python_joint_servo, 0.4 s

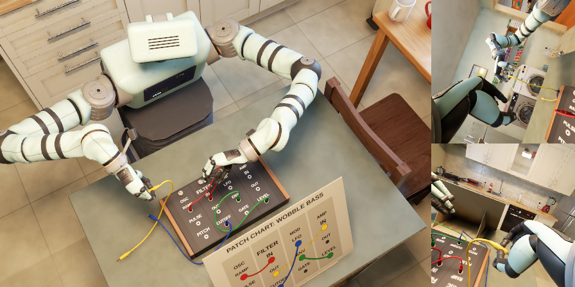R joints 100 101 -47 128 109 -76 100, 505 -221 231, 24 43 -87, 97 -17 19, 0, tips 14 29 90, 16 46 92, 5 38 53. L joints 112 50 -64 85 -51 51 101, 557 -70 236, 24 -59 -77, 32 80 -51, 12, tips 13 -22 105, 13 -57 105, 5 -36 63. Torso joints 123. Base. Camera 988 -278 1414, -40 21 -89, 49 87 -2
right.servo_j([1.750, 1.770, -0.814, 2.231, 1.899, -1.318, 1.751])
right.gripper.move(0.000)
right.move_thumb(0.014, 0.029, 0.090)
right.move_index(0.016, 0.046, 0.092)
right.move_middle(0.005, 0.038, 0.053)
left.servo_j([1.946, 0.881, -1.109, 1.479, -0.887, 0.887, 1.757])
left.gripper.move(0.012)
left.move_thumb(0.013, -0.022, 0.105)
left.move_index(0.013, -0.057, 0.105)
left.move_middle(0.005, -0.036, 0.063)
torso.move(0.123)
base.move(0.000, 0.000, 0.000)

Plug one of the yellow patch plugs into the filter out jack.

right.servo_j([1.673, 1.726, -0.819, 2.243, 1.778, -1.107, 1.968])
right.move_thumb(0.015, 0.035, 0.088)
right.move_index(0.017, 0.040, 0.088)
left.servo_j([1.978, 0.870, -1.127, 1.514, -0.881, 0.835, 1.863])
left.move_thumb(0.013, -0.021, 0.104)
left.move_index(0.013, -0.056, 0.105)
